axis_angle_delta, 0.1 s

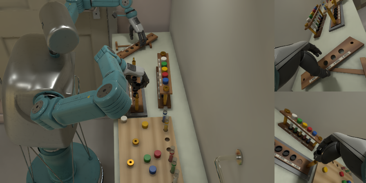R 449 -35 153, 11 8 -99, 99 -6 11, 19, tips 16 30 124, 21 64 125, 4 64 125. L 483 424 48, 0 0 -100, -61 80 0, 68, tips 15 -5 124, 21 -88 126, 5 -88 125. Base. Camera 367 -965 1066, 6 70 -72, 100 -8 0

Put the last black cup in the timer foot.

right position: -0.3 1.9 -3.6; rotation: 0.00 0.00 1.00 2.5; gripper: 0.4; thumb: 0.2 1.5 -0.4; index: -0.1 -1.1 -0.4; middle: 0.0 -0.3 -0.1
left position: 0.0 -0.1 0.0; gripper: 6.7; thumb: 0.0 -0.1 0.0; index: 0.0 0.0 0.0; middle: 0.0 0.0 0.0
base: 0.0 0.0 0.0
